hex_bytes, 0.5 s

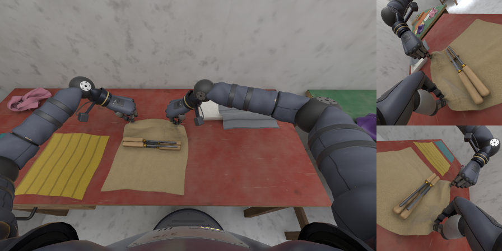R -50 534 400, 0 99 15, -100 0 1, 0, tips 15 39 125, 17 52 126, 6 45 63, -10 43 56, -22 42 51. L -251 535 413, 0 99 14, -100 0 1, 0, tips 15 -37 125, 17 -50 125, 6 -45 63, -10 -42 56, -22 -42 51. Base. Head 0 54. Camera 1408, 0 81 58, 100 0 0

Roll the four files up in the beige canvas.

9778006CF7FF685801FFF8008008008008008008008008008008008008008008009758066DA80A66E7F6FFF800800800800800800800800800800800800800800800800800800800800
